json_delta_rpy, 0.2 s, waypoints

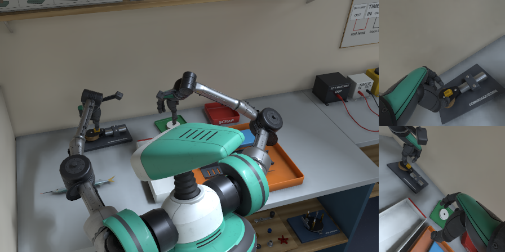R 545 -240 162, 0 0 -100, 100 -5 0, 72, tips 15 3 124, 24 90 126, 6 91 125, -10 40 66, -22 39 60. L 747 -26 87, 0 -1 -100, -97 25 0, 19, tips 15 -23 124, 15 -71 125, 6 -44 74, -10 -40 66, -21 -39 60. Base. Camera -539 532 1113, 62 -50 -60, -61 -79 3

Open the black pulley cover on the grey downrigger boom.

{"right": {"position": {"x": -0.1, "y": 0.0, "z": 0.1}, "grip": 0.75, "thumb": {"thumb_x": 0.1, "thumb_y": -0.3, "thumb_z": 0.0}, "index": {"index_x": -0.1, "index_y": -0.4, "index_z": -0.2}, "middle": {"middle_x": -0.5, "middle_y": 0.3, "middle_z": 0.0}, "ring": {"ring_x": -0.1, "ring_y": 0.7, "ring_z": -0.1}, "little": {"little_x": 0.2, "little_y": 0.0, "little_z": 0.1}}, "left": {"position": {"x": 0.5, "y": 0.1, "z": -14.3}, "rotation": {"roll": -0.1, "pitch": 0.0, "yaw": 0.0}, "grip": 0.16, "thumb": {"thumb_x": 0.0, "thumb_y": -3.0, "thumb_z": 0.0}, "index": {"index_x": 0.0, "index_y": 3.7, "index_z": 0.0}, "middle": {"middle_x": -0.1, "middle_y": -0.2, "middle_z": -0.2}, "ring": {"ring_x": -0.2, "ring_y": 0.5, "ring_z": -0.2}, "little": {"little_x": 0.4, "little_y": -0.7, "little_z": 0.1}}, "base": {"forward": 0.1, "left": -0.1, "turn_left": 0.0}}
